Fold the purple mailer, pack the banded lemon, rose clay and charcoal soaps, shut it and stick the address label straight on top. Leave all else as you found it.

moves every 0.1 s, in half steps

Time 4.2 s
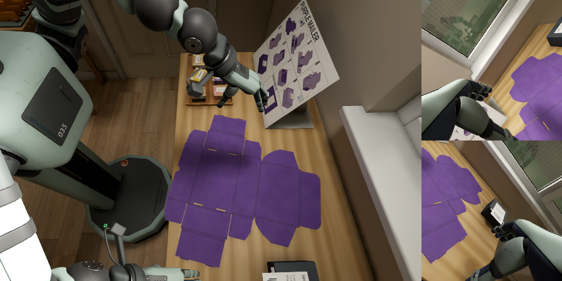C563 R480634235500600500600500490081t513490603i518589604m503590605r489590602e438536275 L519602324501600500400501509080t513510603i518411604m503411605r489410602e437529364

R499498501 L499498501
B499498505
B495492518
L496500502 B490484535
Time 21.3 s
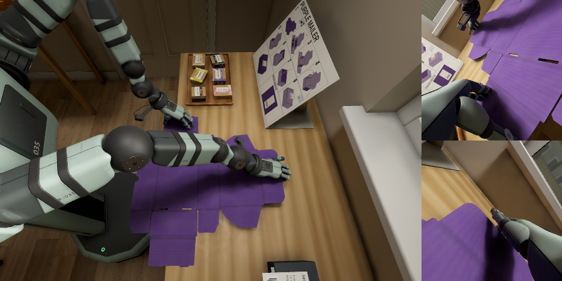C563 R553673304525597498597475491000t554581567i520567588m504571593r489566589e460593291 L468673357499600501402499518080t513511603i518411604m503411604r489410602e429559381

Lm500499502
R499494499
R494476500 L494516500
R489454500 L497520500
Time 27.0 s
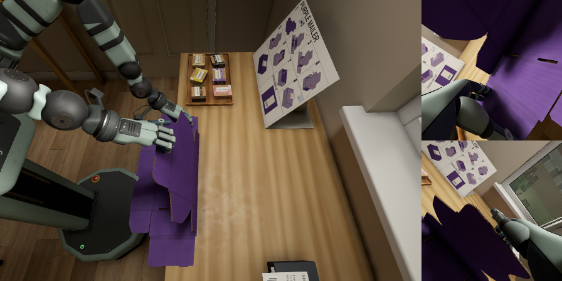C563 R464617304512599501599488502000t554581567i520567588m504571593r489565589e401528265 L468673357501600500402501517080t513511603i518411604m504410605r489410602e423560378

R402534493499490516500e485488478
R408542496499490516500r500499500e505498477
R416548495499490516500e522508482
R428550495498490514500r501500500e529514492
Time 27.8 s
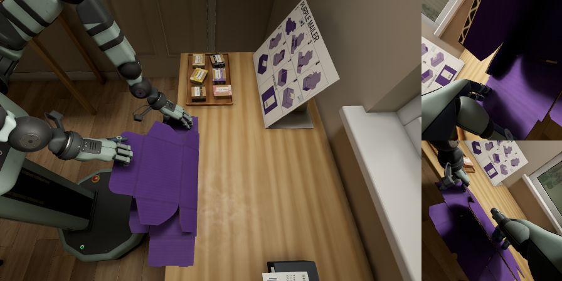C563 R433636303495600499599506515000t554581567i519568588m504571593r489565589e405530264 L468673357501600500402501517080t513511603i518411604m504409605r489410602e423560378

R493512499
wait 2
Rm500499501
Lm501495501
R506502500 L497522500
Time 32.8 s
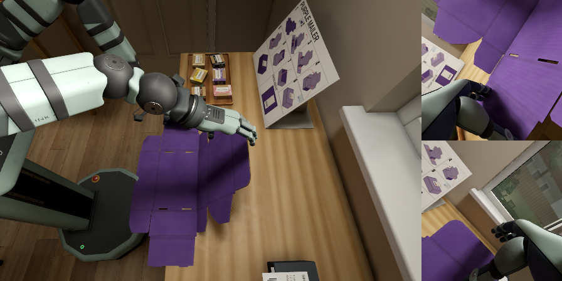C563 R513607305526597497596474491081t515490603i518588604m503590605r490588602e421546273 L468673357501600500402501517080t513511603i518411604m503410605r489410602e423560378

Ri500501500
hold
hold
R476500491500496500500t500503501i500497501m500497500r500496500
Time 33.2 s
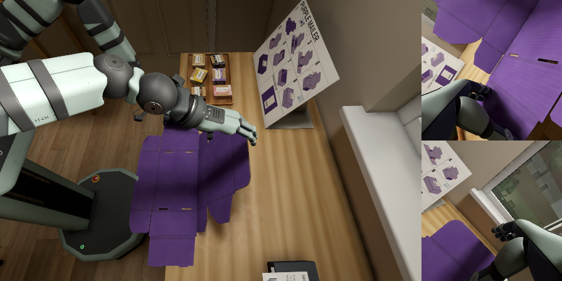C563 R512607305526597497596474491081t513489603i518589604m503590605r490590602e421546273 L468673357501600500402501517080t513511603i518411604m503410605r489410602e423560378

R450500483499492501500
R437496479499490501500e473456453
R437498479499488504500t500504501i500498501
R430500475499484504500i500497501m500497500r500497500
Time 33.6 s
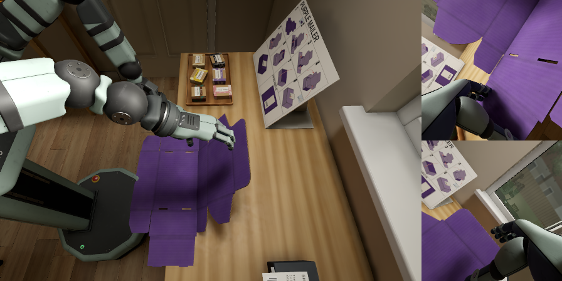C563 R498606301525597499597475499081t513493604i518586605m503587605r490586602e415538264 L468673357501600500402501517080t513511603i518411604m503410605r489410602e423560378

R424502473496478504500t500509502i500496501m500499500r500495500
R437504476496474504500t500502500i500501500r500499500
R456510480496472507500t500504500i500499499m500497500r500498500 L497520500
R468522484496470507500i500501499m500496500r500496500 L497502500
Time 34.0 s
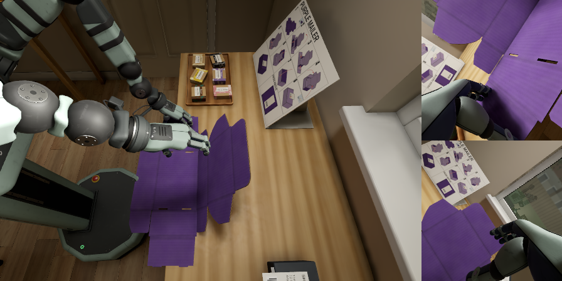C563 R486608296522598501596479519072t513498605i518582606m503584605r490583602e409531251 L468673357501600500401500517080t513511603i518411604m503409605r489410602e423560378

R473532485496466507500t500503500i500498499m500496500 L497486500500502508500t500498501i500502501m500499501r500502500
R474540487496464507500t500504500i500497499m500495500r500495500 L497474497499502504500t500496501m501504500
R470542485496464507500i500496499m500495500r500495500 L490468496497504500500t500488503i500506502m501509500r500505500
R473540488496468504500t500503500i500502499m500495500r500495500 L483472495497506497500t500475503i500514503m500512500
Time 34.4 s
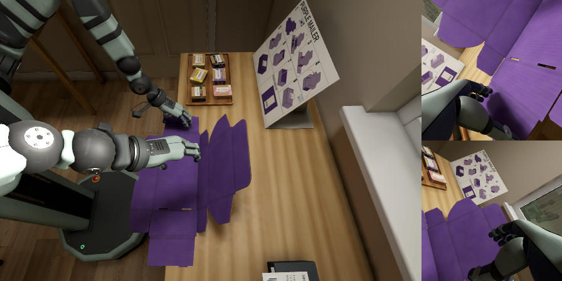C563 R481616294516599502589484543062t513502605i517576606m503578605r490576602e410533240 L467668356499600499402499520077t513503605i518415606m504413605r490414602e420556378

R480542492496470504500t500503500i500511498m500495500r500495500 L484480493497506494500t499500500i500502500m500503500r500502500
R486544495497472506500t500503500m500495500 L489486495496506493500t500504498i500500499m500502500r500504500
R490544493497474506500t500503500i500506499m500495500 L489488495494506492500t500507498i500498499m500504500r500505500
R491542495496474504500i500497501m500499500r500501500 L484488493494508492500i500502500m500504500r500505500
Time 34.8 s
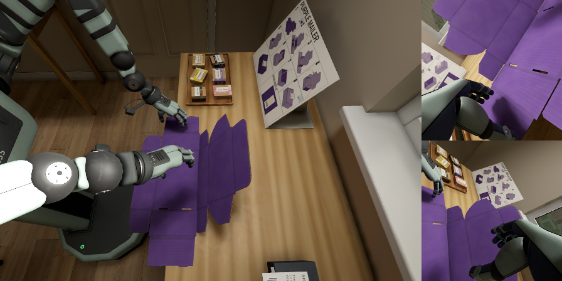C563 R478626293512599503579489561062t513506605i518587605m503572605r490572602e414537234 L465665355504600496403505524070t513501605i518419606m503418606r490419602e418554382

R489542495496472504500t500513499i500488502m500497499 L480486492495508490500t500498500i500503500m500504500r500504500
R489550498497468506500t500501500i500497500m500497500r500497500 L476486488494512489500t500497500m500504500r500505500
R491556497497464506500t500502500i500498499m500495500r500495500 L471486487491514486500t500495500i500504500m500506500r500506500
R494554497496466507500t499500500i500498499m500496500 L471490487491514486500t500493500i500506500m500508500r500505500
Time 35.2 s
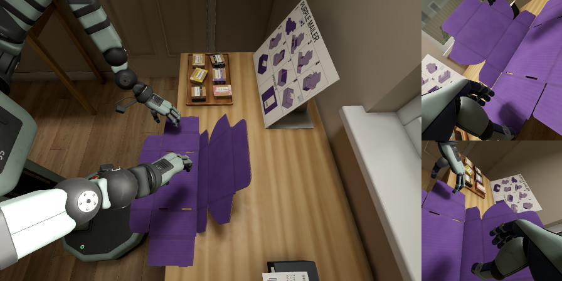C563 R476637292508600502562493578052t513510605i518580606m503568605r490570602e420544231 L460662352512599490406515532060t513497605i518423606m503424606r490425602e415555388

R496550502495468506500t500503500i500492500m500495500r500495500 L473492485491512486500t500491500i500509500m500505500r500506500
R496544504496470504500t500503500i500490500m500496500r500495500 L474494487493512487500t500491500i500509500m500505500r500505500
R496542504496470504500t500503500i500489500m500497500 L474496487493512487500t500493500i500508500m500505500r500505500
R497542506496470504500t500503500i500490500 L475496485493510487500t500498500i500503500m500505500r500505500
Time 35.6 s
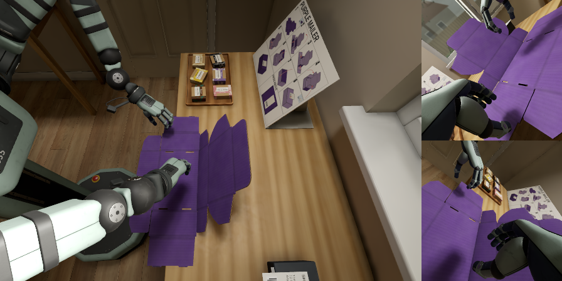C563 R476646293504600500543498590040t513513605i517568606m503564605r490565602e426551232 L455661349520597484411525539043t513488605i518434606m504431606r490431602e412560397

R499544507497470506500t500509499i500498500m500496500r500498500 L475496485493510487500t500497500i500504500m500505500r500505500
R497552509497468506500t500500499i500499500m500499500 L470500480491514486500i500504500m500505500r500505500
R497562509497468506500t500501500i500497500m500498500r500497500 L462502473490516485500t500496500i500506500m500506500r500505500
R497562509497476503500t500501500i500498500 L454506462490518482500t500495500m500506500r500505500
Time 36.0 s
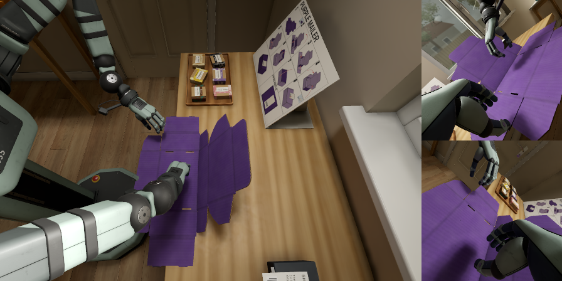C563 R476658295499600498522502598034t513516604i517564606m503562605r490562602e433560237 L449661344528593475418536545034t513485605i517439606m504437606r490437602e410569405

R499556504499488501500t501511498i500493499m500497499 L446512449487520479500t500495500i500505500m500506500r500505500
R497550500t500501500i500497500m500499500 L440520438487522476500t500495499r500505500
R499546499t500505499i500495499m500498500 L437524433487522476500t500489498i500508498m500504499r500505500
R499538499500500500500t499495501i501500500m500501500 L437524433488520478500t501478493i500515496m500507498
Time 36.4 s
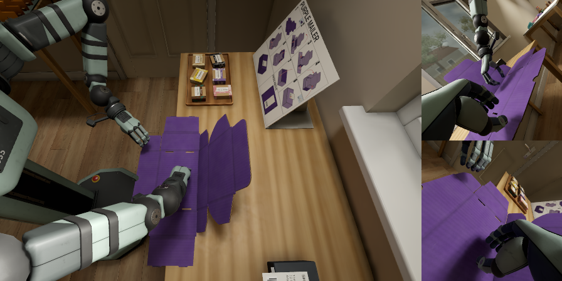C563 R476669295499600497519503598025t513522604i517559605m503560605r490561602e437568240 L437665331537585462433553552018t513476604i517446605m504443605r490443602e410592411

R499530499i500501500m500501500 L441524437488518481500t499499500i500503500m500503500
R499520499e507522498 L444526437488516481500t499504501i500497501r500503500e495606482
R499512499 L446526438490516482500t500501501i500499500m500501500e485598481
R497506500 L443526438490518482500t500503501i500498500m500501500r500501500e478592479
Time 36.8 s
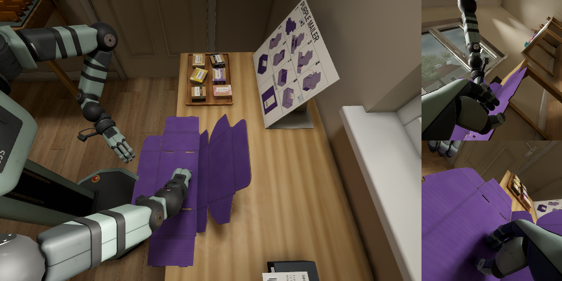C563 R476673295499600497519503598030t512518604i517561605m503561605r490561602e438572240 L425671318542576451447565555012t513472603i518449604m504446605r490446602e408615407

L449524444491516483500t501499500i500501500e481578474
L466516463494510489500t501493498i500504499m500503499e489548479
Lt501486496i500508498m500504499
L497500497t499503501i500498501m500499500
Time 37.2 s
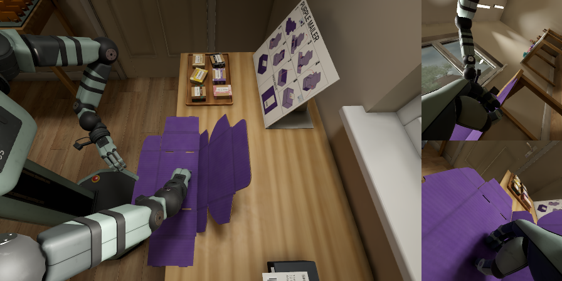C563 R476673295499600497519503598030t512518604i517561605m503561605r490561602e438572240 L420673312544571446455570555000t514464601i518453603m504450604r490446602e406626403

Lm500498501
Lt499510503r500501500
hold
R497498497
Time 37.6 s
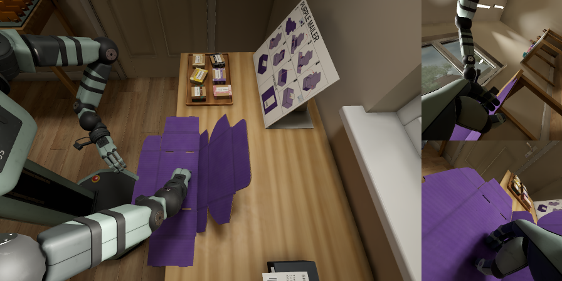C563 R476673295499600497519503598030t512518604i517561605m503561605r490561602e438572240 L420673312544571446455570555014t512474604i518447605m504447605r490447602e406626403

R496496496
hold
hold
hold
R497502500
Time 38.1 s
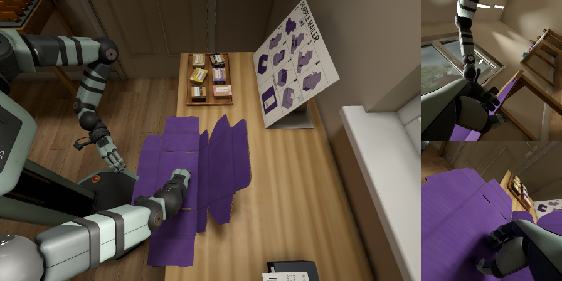C563 R475673295499600497519503598030t512518604i517561605m503561605r490561602e438572240 L420673312544571446455570555015t512475605i518447605m504447605r490447602e406626403

R497506500
R500512500
R499516499
R498518496
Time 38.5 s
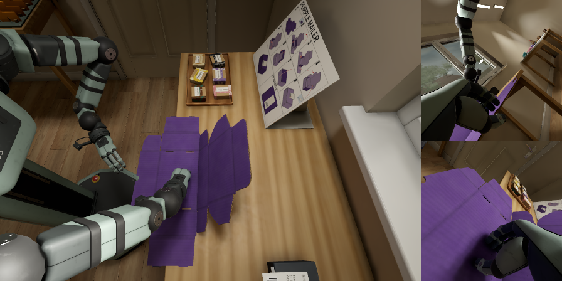C563 R475673295500600498519502598029t512517604i518559605m503560605r490561602e438573240 L420673312544571446455570555015t512475605i518447605m504447605r490447602e406626403

R498518496i500502501m500501501
Rt500501500
Ri500503501
Ri500504501
R497520494m500502501 L505506494499500499500t500497500i500503500m500503500r500503500
